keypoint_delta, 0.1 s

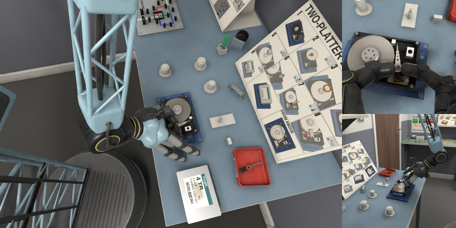R 17 607 199, 64 72 27, 35 4 -94, 8, tips 0 -18 158, 30 107 170, 0 13 160, -30 107 170. Camera 658, -1 93 37, 100 1 0

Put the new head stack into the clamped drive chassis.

R500500500503501492497500508t500502498i500500500m500498499r500500500
